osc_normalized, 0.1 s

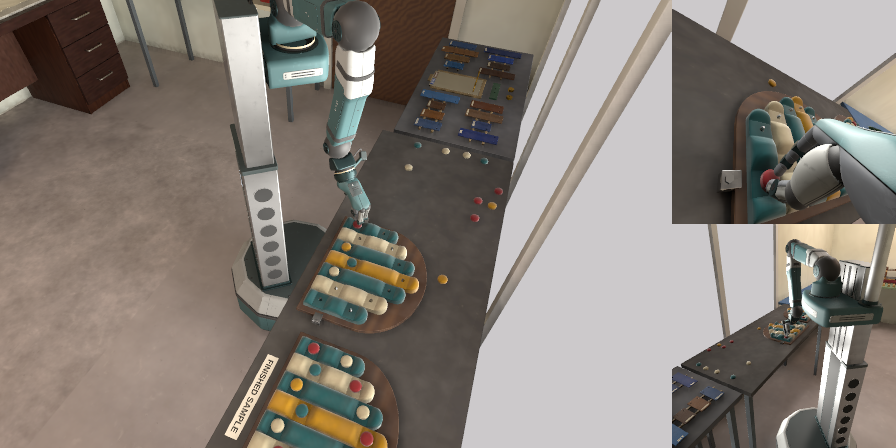R 148 -373 56, 0 0 -100, 19 -98 0, 1, tips 16 34 124, 16 57 125, 6 44 73. Base. Camera -189 -1177 997, 21 64 -74, 96 -29 2

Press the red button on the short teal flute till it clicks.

[0.000, 0.000, -0.023, 0.000, 0.000, 0.000, 0.97, 0.000, 0.000, 0.000, 0.000, 0.000, 0.000, 0.000, 0.000, 0.000, 0.000, 0.000, 0.000]
